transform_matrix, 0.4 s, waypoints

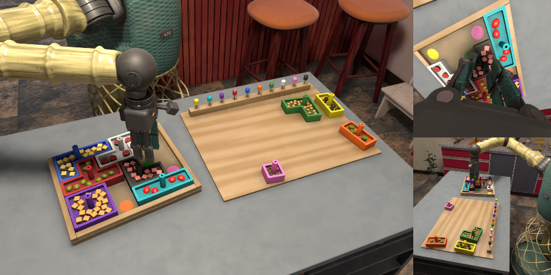R 598 -427 122, 0 -2 -100, 54 -84 2, 32. Base. Camera 1127 -778 748, -49 53 -69, 73 69 2
matrix: 0.843 0.538 0.002 0.598 0.538 -0.843 -0.019 -0.427 -0.008 0.017 -1.000 0.122; gripper: 0.032
base: 0.000 0.000 0.000

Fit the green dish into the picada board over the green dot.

matrix: 0.601 0.799 0.002 0.635 0.799 -0.601 -0.012 -0.286 -0.008 0.009 -1.000 0.123
base: 0.000 0.000 -0.001
